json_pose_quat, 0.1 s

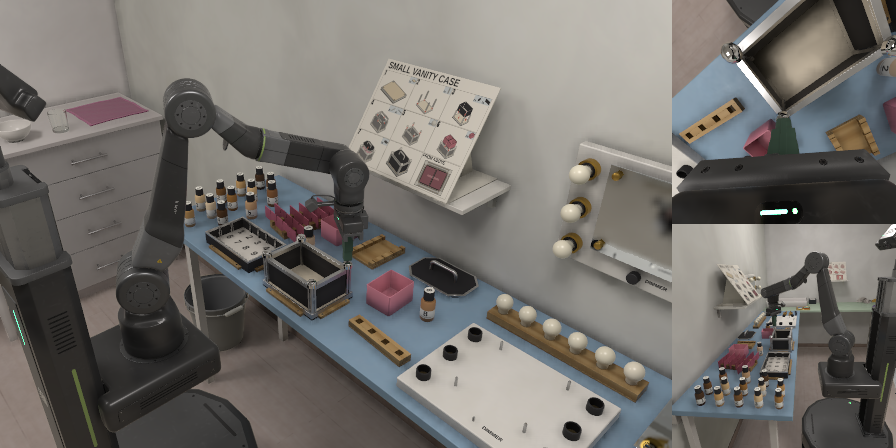R 460 -274 127, 0 1 -100, 52 85 1, 0. Base. Camera -386 -1127 908, 60 63 -50, 73 -69 0
{"arm": {"position": [0.460, -0.274, 0.127], "rotation": [0.003, -0.269, -0.963, -0.004], "gripper": 0.000}, "base": [0.000, 0.000, 0.000]}

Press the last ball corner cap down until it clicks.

{"arm": {"position": [0.461, -0.275, 0.125], "rotation": [0.002, -0.269, -0.963, -0.002]}}
